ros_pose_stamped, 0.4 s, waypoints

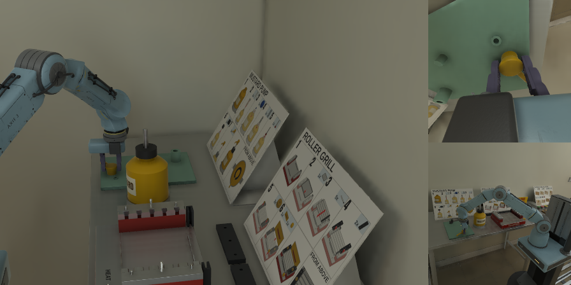R 571 -372 35, 0 0 -100, 9 100 0, 34. Base. Camera -1010 -370 784, 90 -17 -39, -18 -98 1
pose: {position: {x: 0.5709, y: -0.3720, z: 0.0351}, orientation: {x: -0.045, y: -0.999, z: 0.000, w: 0.002}}
gripper: {position: 0.0338}
base: {forward: 0.0000, left: 0.0000, turn_left: 0.000}

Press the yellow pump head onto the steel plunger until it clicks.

pose: {position: {x: 0.5694, y: -0.3731, z: 0.0498}, orientation: {x: -0.037, y: -0.999, z: -0.001, w: -0.001}}
gripper: {position: 0.0250}
base: {forward: -0.0005, left: 0.0000, turn_left: 0.000}
